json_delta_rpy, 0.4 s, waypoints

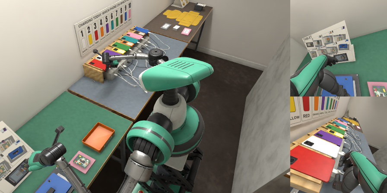R 649 -356 131, 29 -6 -96, -7 -100 4, 13, tips 17 27 106, 17 66 108, 6 43 70, -10 41 61, -22 40 56. L 436 429 202, 7 -16 -98, -91 -42 0, 96, tips 15 12 123, 21 -106 124, 4 -106 125, -13 -107 122, -28 -104 102. Base. Camera -68 575 1014, 27 -64 -72, -89 -45 6

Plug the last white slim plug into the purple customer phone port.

{"right": {"position": {"x": -46.0, "y": -2.9, "z": 6.3}, "rotation": {"roll": 0.3, "pitch": -1.3, "yaw": 23.2}, "grip": 0.12, "thumb": {"thumb_x": 0.4, "thumb_y": 0.9, "thumb_z": 0.4}, "index": {"index_x": -0.2, "index_y": 0.2, "index_z": -0.1}, "middle": {"middle_x": 0.0, "middle_y": 0.2, "middle_z": 4.0}, "ring": {"ring_x": 0.0, "ring_y": -0.2, "ring_z": 2.8}, "little": {"little_x": -0.2, "little_y": 0.2, "little_z": 2.2}}, "left": {"position": {"x": -0.4, "y": -0.6, "z": 0.4}}}
